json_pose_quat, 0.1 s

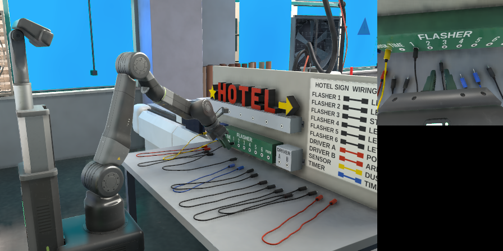R 650 78 938, 58 2 -82, 3 -100 0, 21. Base. Camera -210 -1261 1383, 44 87 -21, 89 -45 -2
{"arm": {"position": [0.650, 0.078, 0.938], "rotation": [0.006, -0.953, -0.015, -0.302], "gripper": 0.021}, "base": [0.000, 0.000, 0.000]}

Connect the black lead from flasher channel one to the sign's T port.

{"arm": {"position": [0.655, 0.074, 0.918], "rotation": [0.005, -0.953, -0.014, -0.301]}}
